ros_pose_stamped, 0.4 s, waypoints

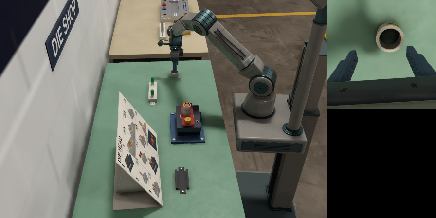R 490 -368 70, 0 0 -100, -4 -100 0, 80. Base. Camera 365 1414 1155, 9 -78 -62, -100 -9 -3
pose: {position: {x: 0.4895, y: -0.3679, z: 0.0698}, orientation: {x: 1.000, y: -0.022, z: -0.002, w: 0.002}}
gripper: {position: 0.0802}
base: {forward: 0.0000, left: 0.0000, turn_left: 0.000}

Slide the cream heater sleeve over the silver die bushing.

pose: {position: {x: 0.4926, y: -0.3862, z: 0.0527}, orientation: {x: 0.999, y: -0.035, z: 0.000, w: 0.005}}
